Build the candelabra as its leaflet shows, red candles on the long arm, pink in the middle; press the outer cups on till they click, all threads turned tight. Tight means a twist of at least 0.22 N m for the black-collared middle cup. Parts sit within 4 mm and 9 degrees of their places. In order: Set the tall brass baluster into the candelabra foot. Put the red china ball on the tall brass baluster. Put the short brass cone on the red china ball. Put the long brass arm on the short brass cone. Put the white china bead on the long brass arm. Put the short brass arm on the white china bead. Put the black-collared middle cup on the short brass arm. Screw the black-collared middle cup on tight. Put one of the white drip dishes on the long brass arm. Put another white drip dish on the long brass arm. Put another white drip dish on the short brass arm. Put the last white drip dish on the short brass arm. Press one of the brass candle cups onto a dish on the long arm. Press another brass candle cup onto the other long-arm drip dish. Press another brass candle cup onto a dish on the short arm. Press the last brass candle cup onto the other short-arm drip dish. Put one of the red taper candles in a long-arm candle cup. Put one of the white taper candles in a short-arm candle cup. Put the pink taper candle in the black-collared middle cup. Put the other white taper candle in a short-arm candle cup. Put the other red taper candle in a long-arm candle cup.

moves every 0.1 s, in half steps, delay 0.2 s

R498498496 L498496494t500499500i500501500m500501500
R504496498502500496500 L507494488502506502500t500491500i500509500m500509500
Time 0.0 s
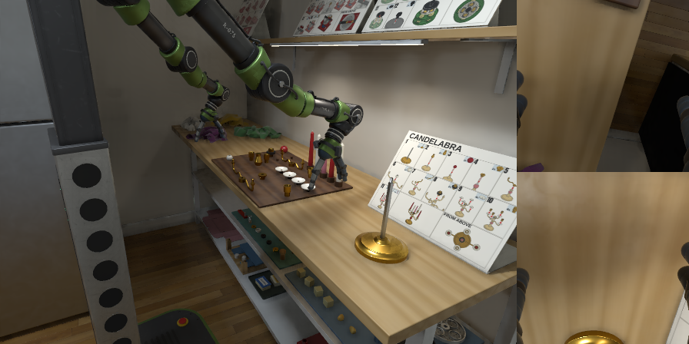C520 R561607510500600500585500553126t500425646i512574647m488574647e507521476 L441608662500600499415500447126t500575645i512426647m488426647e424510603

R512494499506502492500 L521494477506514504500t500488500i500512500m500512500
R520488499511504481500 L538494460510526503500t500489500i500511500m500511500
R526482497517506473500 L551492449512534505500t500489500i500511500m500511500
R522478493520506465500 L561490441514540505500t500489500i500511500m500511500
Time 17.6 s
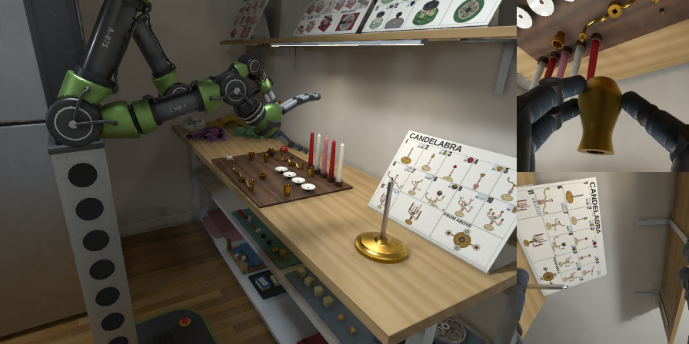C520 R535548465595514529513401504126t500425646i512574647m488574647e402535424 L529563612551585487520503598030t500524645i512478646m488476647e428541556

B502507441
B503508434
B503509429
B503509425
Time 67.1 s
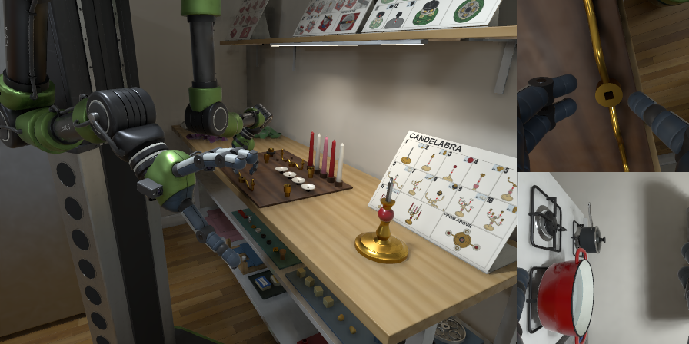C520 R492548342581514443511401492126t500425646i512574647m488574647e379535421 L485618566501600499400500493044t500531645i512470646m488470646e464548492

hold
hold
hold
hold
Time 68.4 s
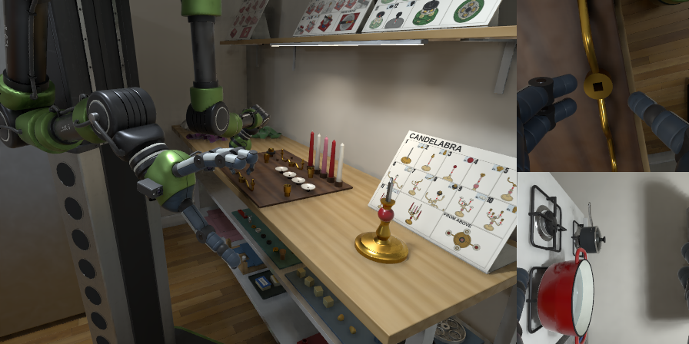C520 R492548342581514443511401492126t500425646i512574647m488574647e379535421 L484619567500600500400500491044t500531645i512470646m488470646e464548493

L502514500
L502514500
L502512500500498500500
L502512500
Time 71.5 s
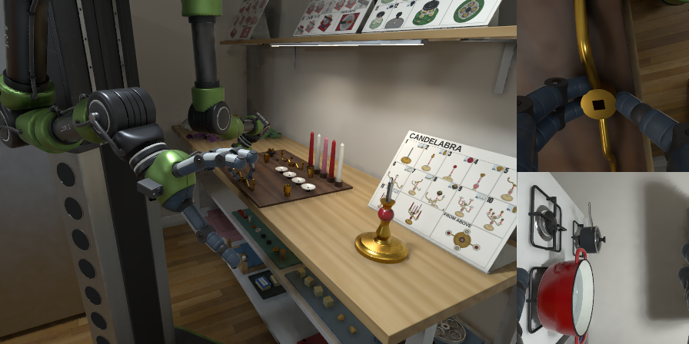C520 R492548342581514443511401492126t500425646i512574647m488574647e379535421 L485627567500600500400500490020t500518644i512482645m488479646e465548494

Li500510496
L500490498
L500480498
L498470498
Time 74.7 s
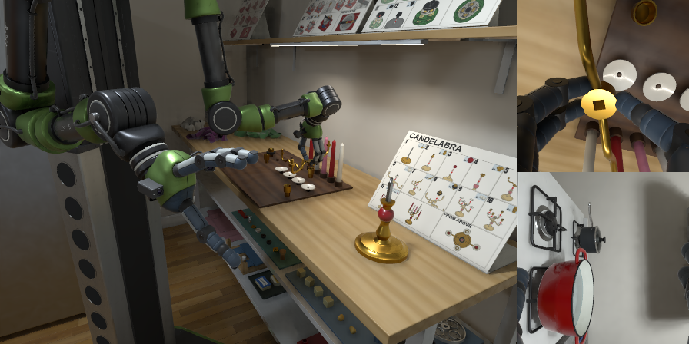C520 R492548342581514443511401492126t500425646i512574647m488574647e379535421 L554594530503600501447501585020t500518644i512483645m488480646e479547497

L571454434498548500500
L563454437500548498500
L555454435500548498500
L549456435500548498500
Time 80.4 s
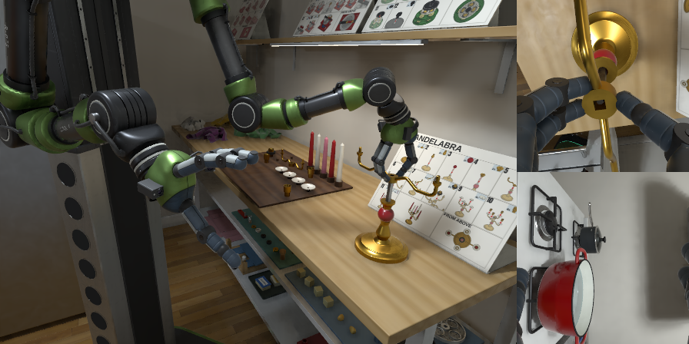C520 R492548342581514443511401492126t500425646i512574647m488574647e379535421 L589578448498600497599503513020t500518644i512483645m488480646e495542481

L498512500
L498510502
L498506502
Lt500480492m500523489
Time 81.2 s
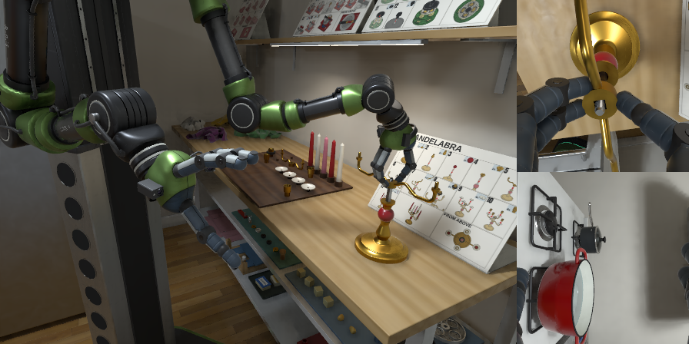C520 R492548342581514443511401492126t500425646i512574647m488574647e379535421 L588581448498600497599503513020t500519645i512484645m488480646e494543481

L498544500
L498546500502500500500
L498540500
L498530500t500484494i500510496m500517493
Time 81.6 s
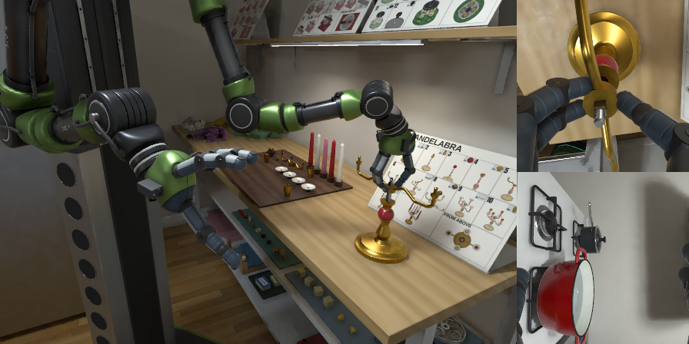C520 R492548342581514443511401492126t500425646i512574647m488574647e379535421 L588587448498600498599502513020t500519645i512484645m488481646e493543482

L498518502t500495498i500504499m500506498
Lt500501500i500499500m500499500
Lt500502500i500498500m500498500
Lt500503500i500497500m500497500
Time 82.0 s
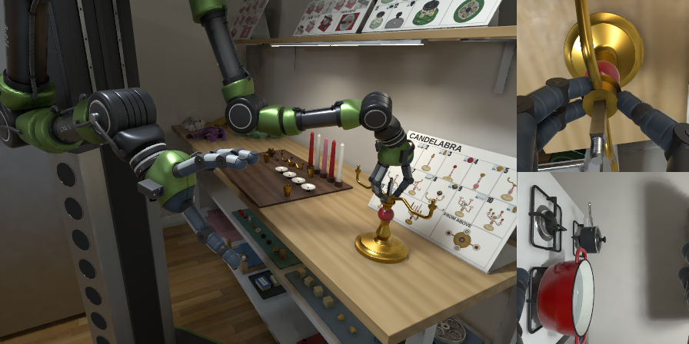C520 R492548342581514443511401492126t500425646i512574647m488574647e379535421 L589592448498600499599502513021t500519645i512483645m488480646e493543482

Lt500504500i500496500m500496500
Lt500507500i500492500m500494500
Li500493501
Li500494501
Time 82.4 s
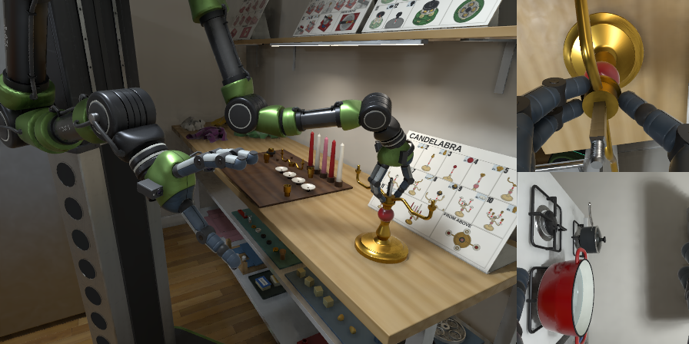C520 R492548342581514443511401492126t500425646i512574647m488574647e379535421 L588592448498600499599502513029t500523645i512479645m488476646e493543482

Lt500502501m500499501
hold
L498498500
hold
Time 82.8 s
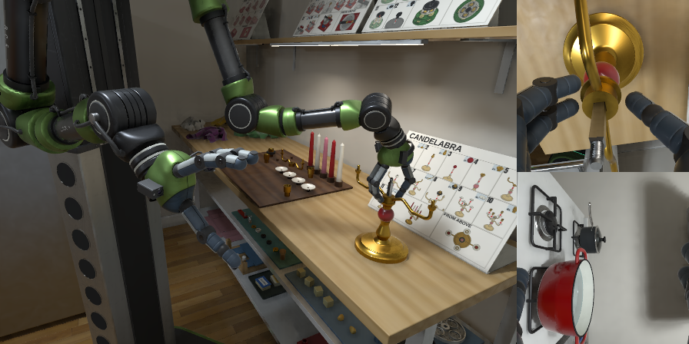C520 R492548342581514443511401492126t500425646i512574647m488574647e379535421 L588592448498600499599502513040t500529646i512473646m488472647e493543482

hold
L495488518
L494472536
L493446548
L493422548
L492394542
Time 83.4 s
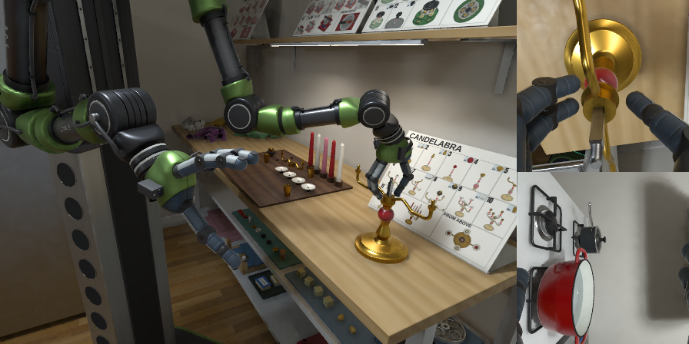C520 R492548342581514443511401492126t500425646i512574647m488574647e379535421 L588588453498600498599502513040t500529646i512473646m488472647e492544483

L492380538500498500500t500503500i500497501m500497500
L493388556500486500500
L490414585500474502500i500497500m500498500
L486460611500464502500
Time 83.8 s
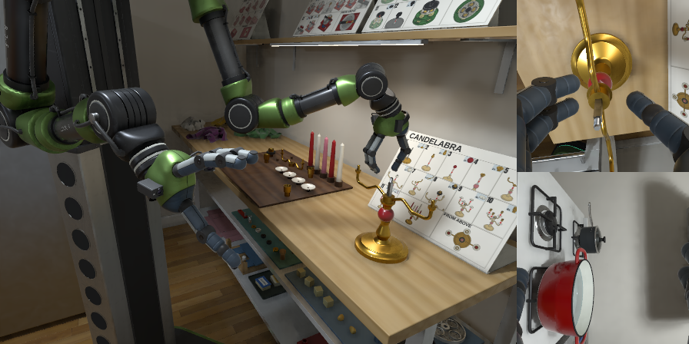C520 R492548342581514443511401492126t500425646i512574647m488574647e379535421 L587570460499600498599501515043t500531646i512471647m488470647e493543485

L485500625502456502500
L483528633502452500500
L485538633502450500500
L483542633502450500500
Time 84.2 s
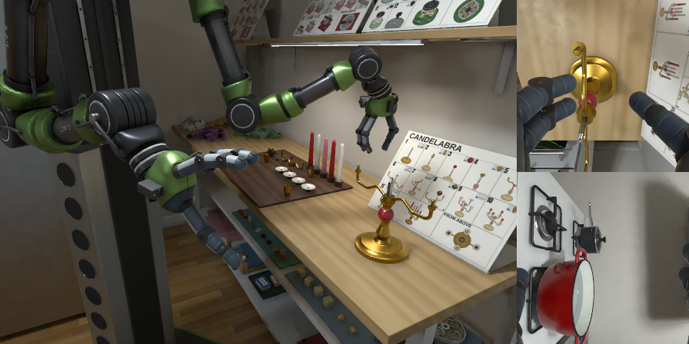C520 R492548342581514443511401492126t500425646i512574647m488574647e379535421 L585567480499600498592502538045t500532646i512469646m488470647e491544489

L485542631502452500500
L481542631502452500500
L477542629502452500500
L469542628502450500500
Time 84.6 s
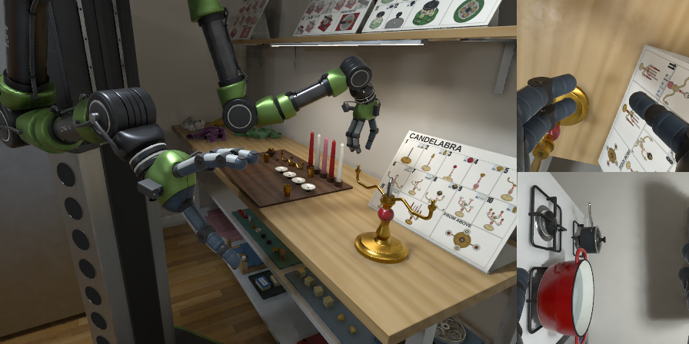C520 R492548342581514443511401492126t500425646i512574647m488574647e379535421 L583574503499600498577502563045t500532646i512469646m488470647e487545494

L460542624502450500500
L450542621502450500500
L440542617502450500500
L430540612502452500500
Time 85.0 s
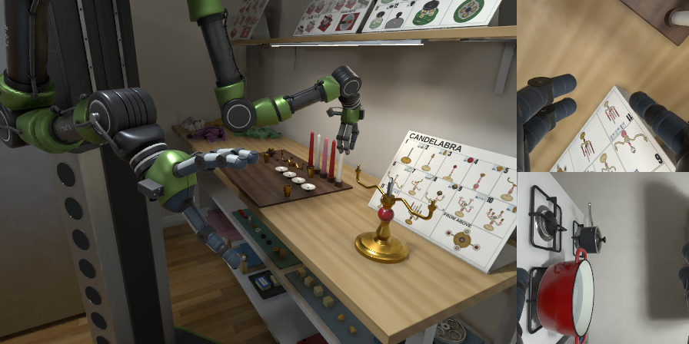C520 R492548342581514443511401492126t500425646i512574647m488574647e379535421 L577582525500600498556502583045t500532646i512469646m488470647e484546497

L422540608502452500500
L411540601502452500500
L405540595502452500500
L394538588502454502500
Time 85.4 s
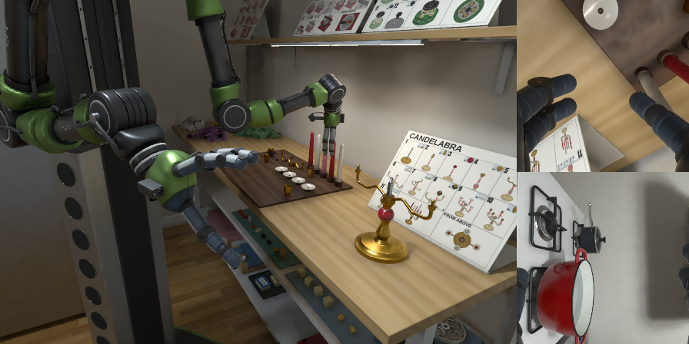C520 R492548342581514443511401492126t500425646i512574647m488574647e379535421 L565589544500600498529502596045t500532646i512469646m488470647e479547499

L390536582502456502500
L384534574502458502500
L379534566502460500500
L377532563502462500500
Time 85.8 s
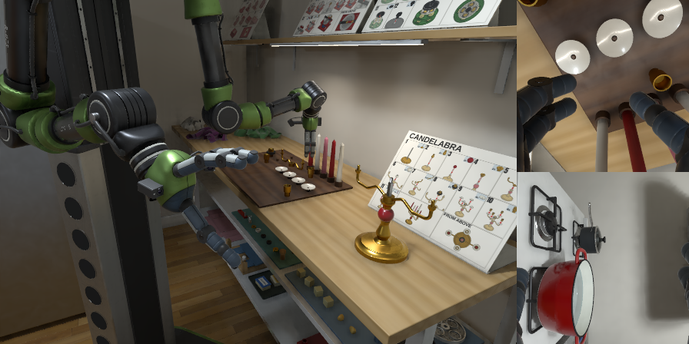C520 R492548342581514443511401492126t500425646i512574647m488574647e379535421 L546596558500600498503502600045t500532646i512469646m488470647e471548498

L375532561502462502500
L375532559502462502500
L375532559502462502500
L373532559502462502500
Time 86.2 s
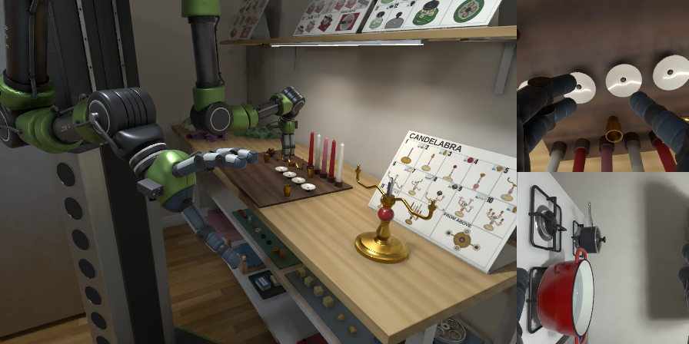C520 R492548342581514443511401492126t500425646i512574647m488574647e379535421 L526601569501600499480501598045t500532646i512469646m488470647e465548494

L375532561502462502500
L375532561502462502500
L375532561500462502500
L379532558500464502500
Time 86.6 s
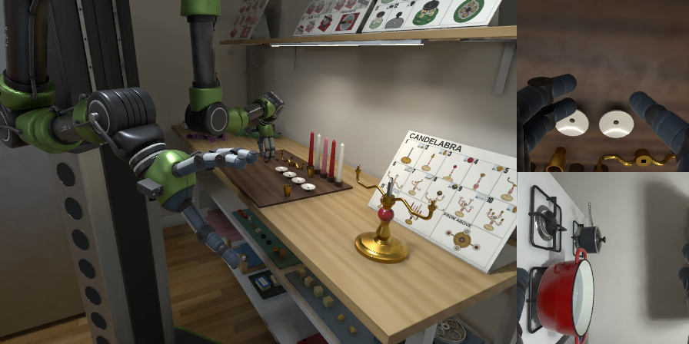C520 R492548342581514443511401492126t500425646i512574647m488574647e379535421 L504607580501600499459501591045t500532646i512469646m488470647e463548492

L385530556500466502500
L402526547502470502500
L426518536502476502500
L457510520
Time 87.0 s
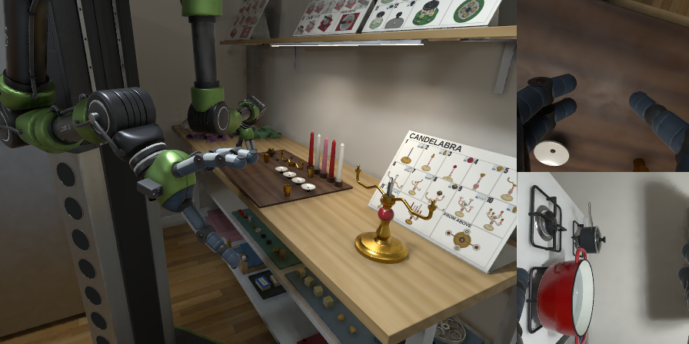C520 R492548342581514443511401492126t500425646i512574647m488574647e379535421 L484612589501600499441501581045t500532646i512469646m488470647e465548495

L480504509
L494500502
hold
hold
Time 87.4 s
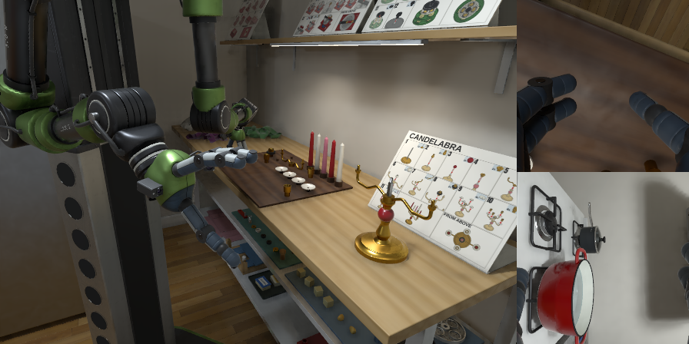C520 R492548342581514443511401492126t500425646i512574647m488574647e379535421 L479614592500600500436501577045t500532646i512469646m488470647e465548496

hold
hold
hold
L502500498
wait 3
B499501500
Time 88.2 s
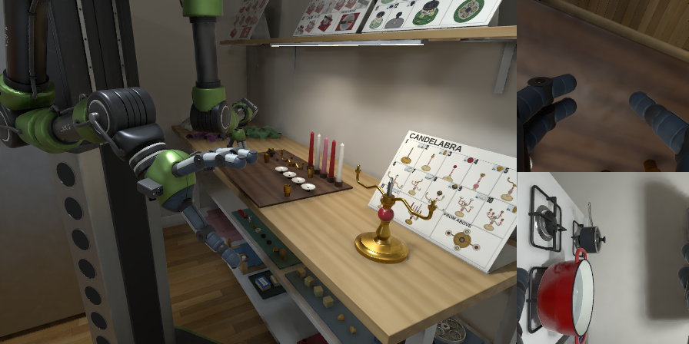C520 R492548342581514443511401492126t500425646i512574647m488574647e379535421 L479614592500600500436500577045t500532646i512469646m488470647e465548496

B495506500
B487516500
B478528500
B470537500
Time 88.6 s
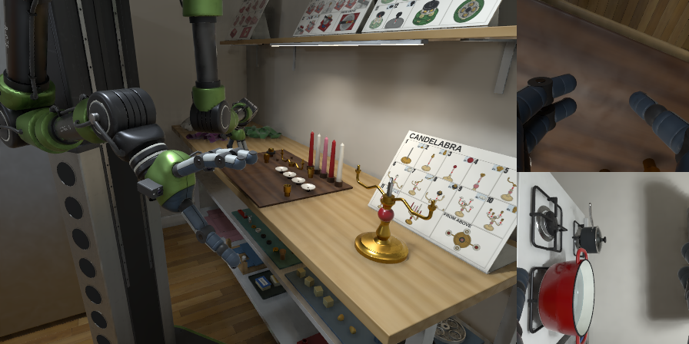C520 R492549344581514443512401492126t500425646i512574647m488574647e378535425 L479613594500600500436500577045t500532646i512469646m488470647e464548500

B464543500
B462546500
L498500502 B464545500
B468540500
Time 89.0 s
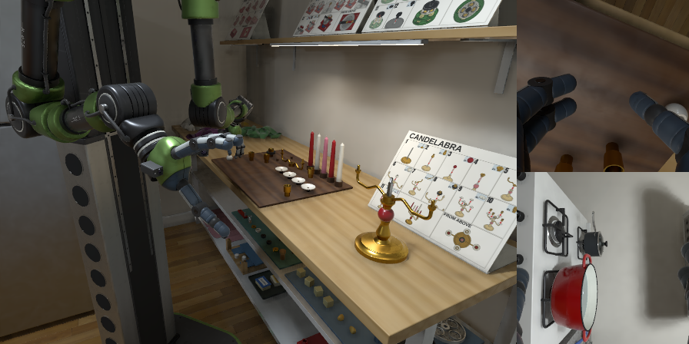C520 R485548368581514443511401493126t500425646i512574647m488574647e372535447 L473614618500600500436500577045t500532646i512469646m488470647e459548522

B474532500
B482522500
B491510500
hold
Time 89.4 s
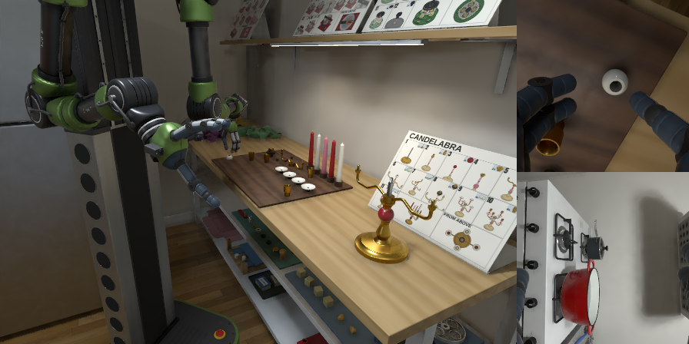C520 R481547387581513442511401493126t500425646i512574647m488574647e369535465 L468614636500600499436501577045t500532646i512469646m488470647e454548539

hold
hold
hold
hold
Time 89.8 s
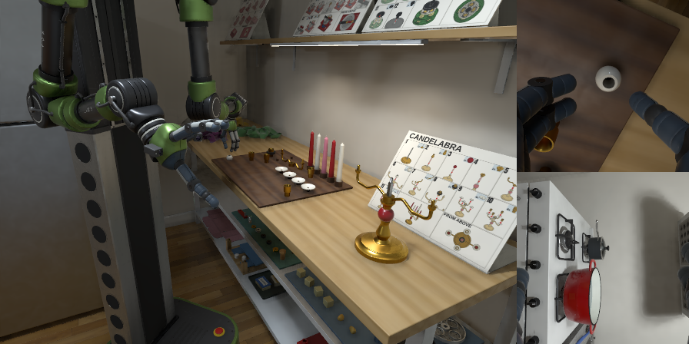C520 R481548385581514442511401492126t500425646i512574647m488574647e368535466 L468614635500600500436500577045t500532646i512469646m488470647e454548540

hold
hold
hold
hold
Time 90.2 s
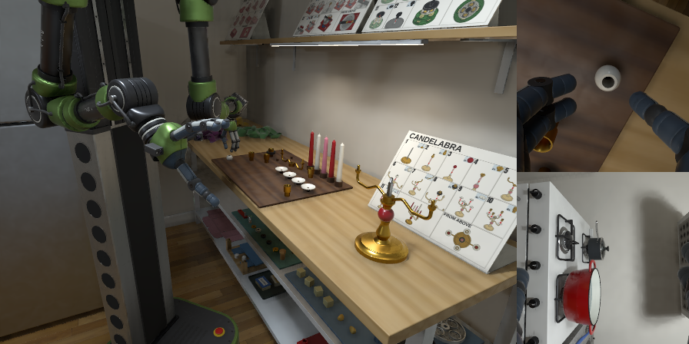C520 R481548387581514443511401493126t500425646i512574647m488574647e368535465 L468614636500600500436500577045t500532646i512469646m488470647e454548541

L498514498
L494530502
L492546506
L492550506t500495500i500504500m500505500
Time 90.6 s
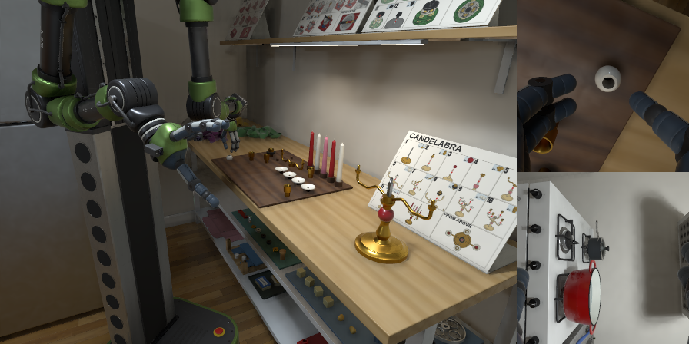C520 R481548386581514443511401492126t500425646i512574647m488574647e368535465 L468616636500600500436500577045t500532646i512469646m488470647e454548541

L494550504t500487500i500512500m500513500
L498542500
L500528498502498500500t500494500i500511500m500506500
Lt500495500i500505500m500505500
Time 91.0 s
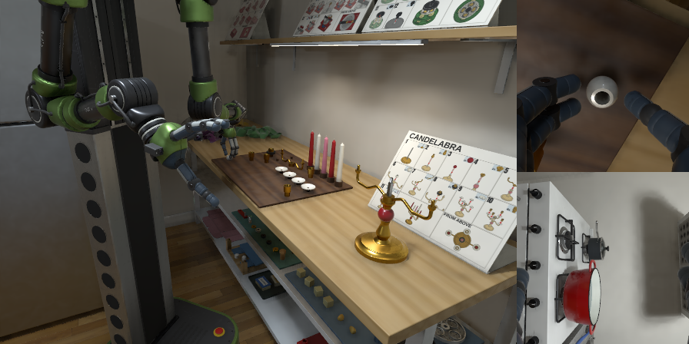C520 R481548386581514443511401492126t500425646i512574647m488574647e368535466 L467625637500600499436500577027t500522646i512478647m488479647e455548543

Lt500496499i500501500m500503499
Lt500489496i500504498m500508497
Lt500485494i500508497m500512496
Lt500487495i500507497m500510496
Li500508497m500511496
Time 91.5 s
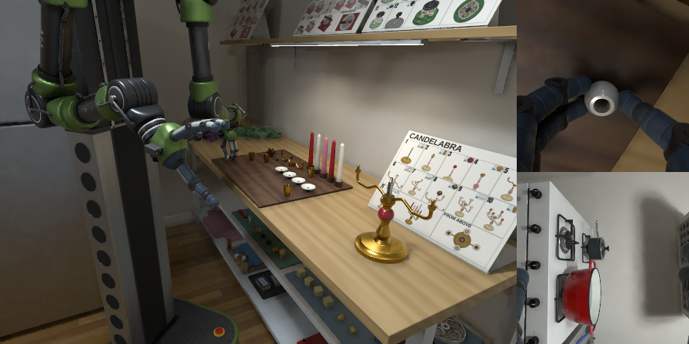C520 R481548386581514443511401492126t500425646i512574647m488574647e368535465 L467626637500600501436500577021t500519645i512482646m488481647e455548543

Lm500512496
Lt500487495i500509497
L500498498t500486495m500513496
L498490498
